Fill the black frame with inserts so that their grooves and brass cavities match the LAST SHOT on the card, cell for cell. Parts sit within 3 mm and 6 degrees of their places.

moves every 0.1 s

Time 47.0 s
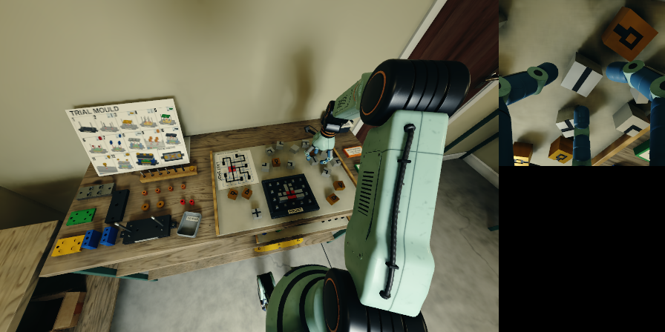C553 R582656380500600500598500521052t500467647i530517647m470517647e565539315

R500511500t500512500i489494500m511494500
R500508500t500513500i489494500m511494500
R500505500t500510500i499500499m501500499
Rt500503498i494498497m507497497
Rt500503496i488495494m512495494
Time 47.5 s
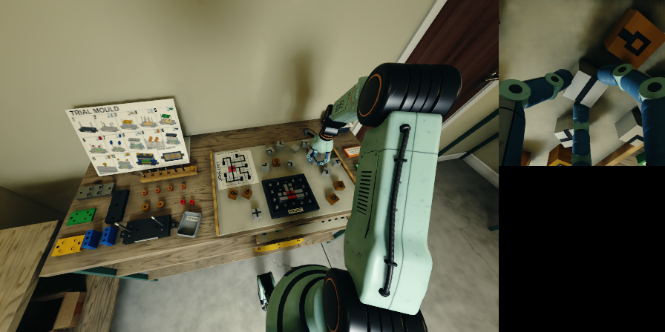C553 R582660380500600500598500521032t500481647i523513647m477513648e565541317

Rt500504496i484492493m516492493
Ri485494494m515494494
Rm515496494
Ri486497495m514497495
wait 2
R500495500
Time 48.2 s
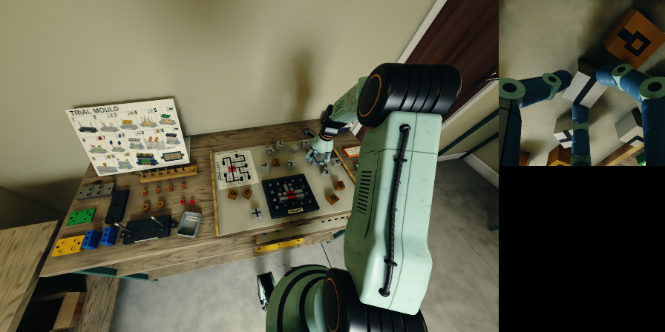C553 R582660380500600500598500521030t500480645i522511647m478511647e565541317

R499489500
R499482499t500504499i486497495m515497495
R497477497
R489476491
R480479483m515497494
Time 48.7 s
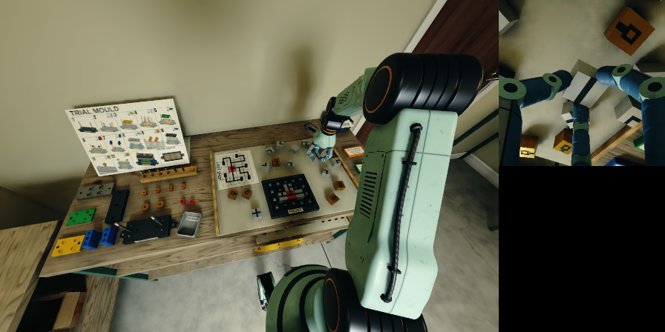C553 R580651378500600501598500521030t500480646i522512647m478512647e563535312

R472486476500501500500t500503498
R466493470
R462497467500501499500t500503499i485498495
R462499467m515498494
R462500467t500502499
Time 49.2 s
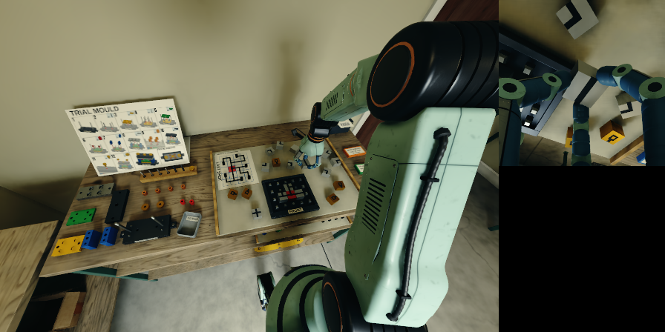C553 R562647363501600501598498520031t500480646i522512647m478512647e554523300

R462500467499501500500
R462501466
R463502467
R465504469500501500500
R468506472
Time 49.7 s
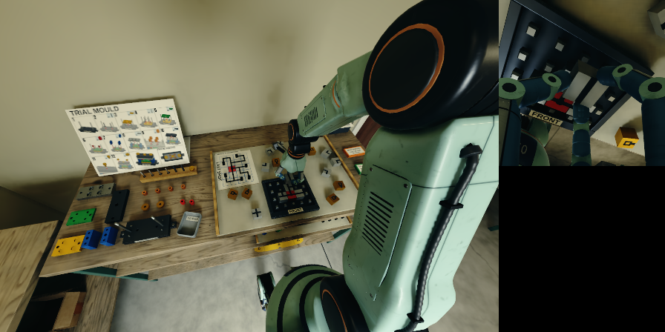C553 R541648345502600501598498518031t500480645i522512647m478512647e546517291

R477505480i484498494
R486504488t500501500
R494502495
hold
Ri485497494
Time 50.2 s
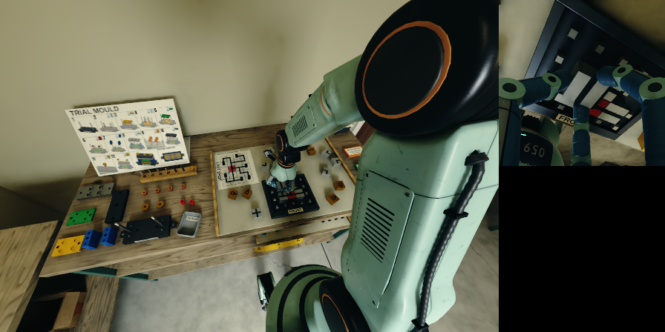C553 R534650339502600501598498518031t500480646i522512647m477512647e543517289

hold
R500501500
R501505499
R502509499500500501500
R502510499
R501509500i489497496m511497496
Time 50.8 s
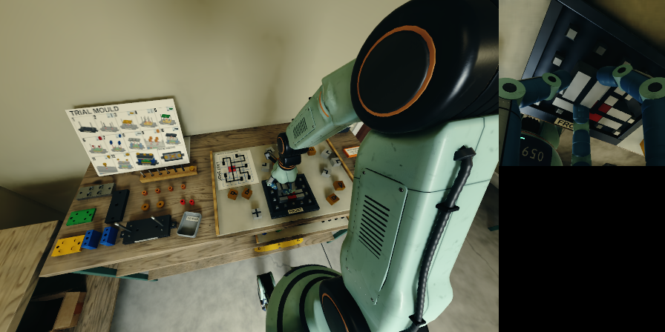C553 R534653339501600501598499518031t500480646i522512647m478512647e543518291

R501506500t500501500i496499499m504499499
R500503500t500499500i501501500m499501500
R500501500t500497500i503502500m497502500
Rt500494500i504503500m496503500
Rt500488501i509506500m491506500
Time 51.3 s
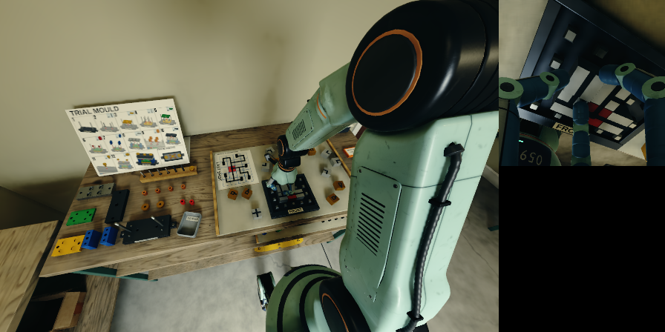C553 R535655339501600501598499518037t500477646i525514647m475513647e543519293

Rt500489501i506504500m494504500
Ri503502500m497503500
hold
Rt500498500
R500496500
